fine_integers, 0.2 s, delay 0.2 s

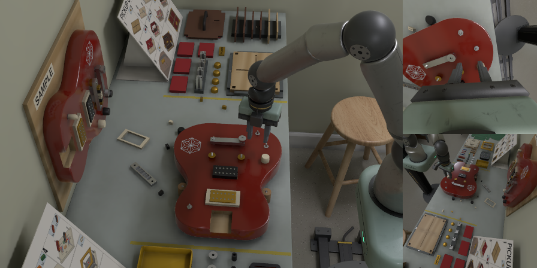R 420 -160 120, 0 0 -100, -97 24 0, 36. Base. Camera 458 931 1207, 8 -70 -70, -100 -10 -2
42035,-16019,12039,-19304,24769,47,3625,0,0,0

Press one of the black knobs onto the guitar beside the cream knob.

47187,-24612,13846,-21214,23171,88,3626,-4,1,0
